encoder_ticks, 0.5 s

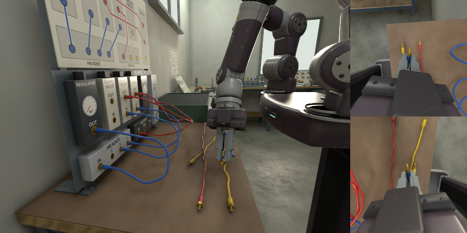R joints -22 -8 64 109 -58 30 152, 305 -192 91, 13 -41 -90, -97 -26 -2, 12. L joints -16 -8 59 112 -56 35 143, 306 229 114, 7 48 -88, 97 -24 -5, 12. Torso joints 764. Base. Camera 334 647 330, 22 -94 -25, -98 -21 -4
1795,1957,2772,3291,1388,2391,3779,12,1864,1962,2714,3317,1412,2449,3673,12,764,0,0,2048

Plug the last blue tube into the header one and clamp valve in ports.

1800,1984,2554,3302,1476,2366,3377,0,1859,2055,2501,3259,1429,2528,3235,0,767,0,0,2048
